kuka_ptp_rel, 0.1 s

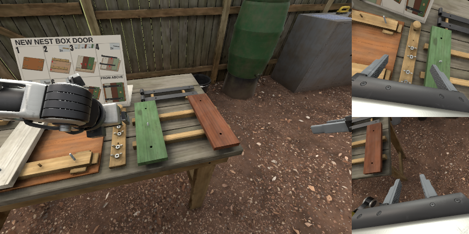R joints 40 77 -31 119 -98 66 6, 461 -296 161, 53 31 -79, 50 -86 0, 46. L joints 106 69 -114 142 -131 86 102, 392 284 117, 55 26 -79, 43 -90 0, 104. Torso joints 314. Base. Head 12 42. Camera 122 18 434, 73 16 -67, 21 -98 0

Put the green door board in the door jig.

R: PTP_REL {A1 0.11, A2 -0.01, A3 0.05, A4 0.00, A5 0.08, A6 0.13, A7 0.00}
L: PTP_REL {A1 -0.64, A2 -5.98, A3 1.40, A4 -1.71, A5 1.86, A6 1.74, A7 3.68}
L: GRIP(104.7)
